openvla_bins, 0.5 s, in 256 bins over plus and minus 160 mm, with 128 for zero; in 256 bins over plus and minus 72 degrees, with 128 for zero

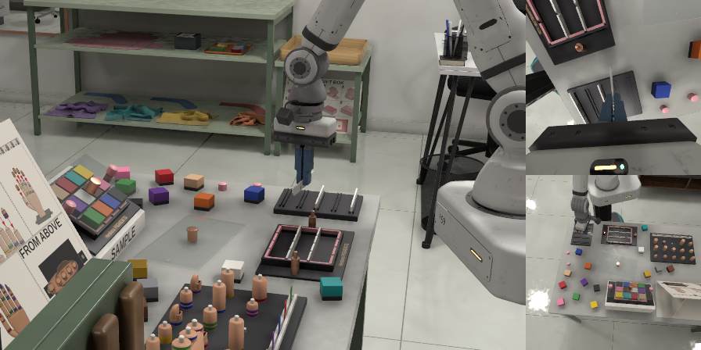R 79 5 1695, -1 94 33, -92 -14 37, 2. Camera 606, 3 -95 -32

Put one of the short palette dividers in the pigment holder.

123 155 43 130 192 145 1
